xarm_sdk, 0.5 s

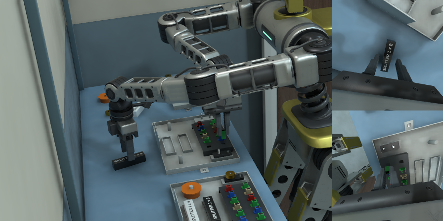R 259 11 68, 0 0 -100, 100 0 0, 12. L 550 3 43, 0 0 -100, -23 97 0, 46. Base. Camera 579 1427 897, -10 -88 -46, -98 16 -10
right.set_servo_cartesian([259.0, 10.9, 67.8, -179.9, 0.2, 89.9])
right.set_gripper_position(91)
left.set_servo_cartesian([549.9, 3.2, 43.5, -179.9, -0.1, -166.4])
left.set_gripper_position(355)
base.move(0.0, 0.0, 0.0)

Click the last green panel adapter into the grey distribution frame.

right.set_servo_cartesian([259.8, 12.8, 52.2, -180.0, -0.1, 89.9])
right.set_gripper_position(60)
left.set_servo_cartesian([549.9, 3.1, 43.6, -179.8, 0.0, -166.4])
base.move(-0.1, 0.0, 0.0)
